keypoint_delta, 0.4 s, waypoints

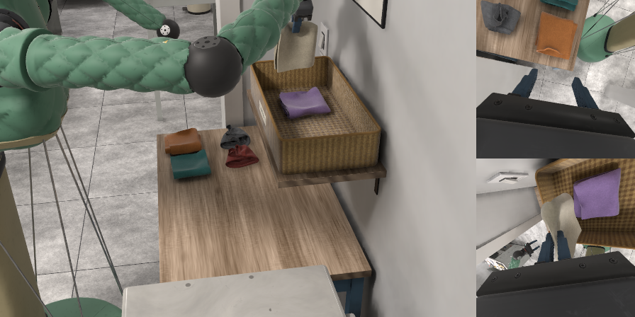R 143 540 1598, -7 89 45, 12 45 -88, 9. L -274 913 2045, 6 91 -42, -99 0 -14, 68. Base. Camera 1871, -2 52 86, 100 3 0

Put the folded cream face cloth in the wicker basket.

R514578530507523458507511463 L500499500 B500500500
